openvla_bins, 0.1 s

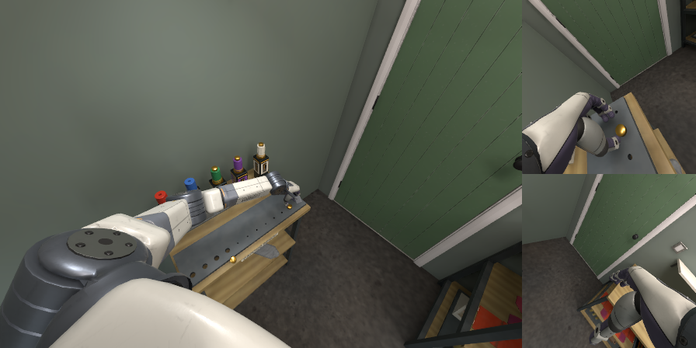R 587 271 256, 0 72 69, 53 -59 61, 96, tips 15 -12 123, 21 106 124, 4 106 125, -13 107 122, -28 104 102. L 139 129 880, 0 71 70, -72 49 -49, 34, tips 15 -22 125, 24 -71 126, 7 -71 126, -10 -41 66, -21 -39 60. Base. Head 32 44. Camera 765, 0 -72 -69

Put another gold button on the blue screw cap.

128 128 128 128 128 128 255 128 128 128 128 128 128 128 128 128 128 128 128 128 128 128 128 133 133 128 128 128 91 128 128 128 128 128 128 128 128 128 128 128 128 128 128 128 128 128 128 128 128
